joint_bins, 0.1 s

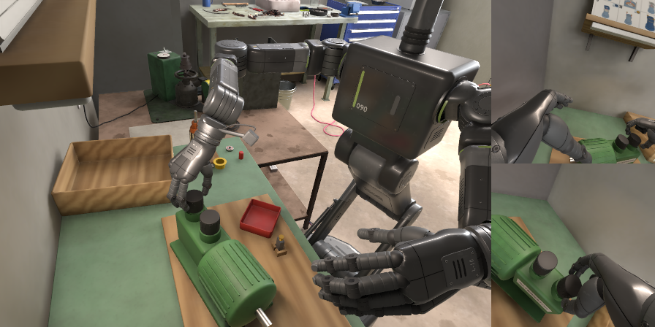R joints 91 28 -90 84 61 -66 53, 601 -88 181, -1 0 -100, 99 17 -1, 47, tips 14 16 124, 24 78 125, 6 78 125, -10 41 63, -21 40 58. L joints 47 29 8 95 65 -84 33, 566 267 349, 20 -79 -58, -97 -11 -20, 96, tips 15 12 123, 21 -106 124, 4 -106 125, -13 -107 122, -28 -104 102. Torso joints 319. Base. Camera 832 371 670, -51 -62 -60, -80 60 6

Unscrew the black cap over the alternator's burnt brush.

128 115 128 119 122 101 165 127 128 128 128 128 128 128 128 128 128 128 128 129 128 128 128 128 128 128 128 128 128 128 255 128 128 128 128 128 128 128 128 128 128 128 128 128 128 128 128 128 128 128
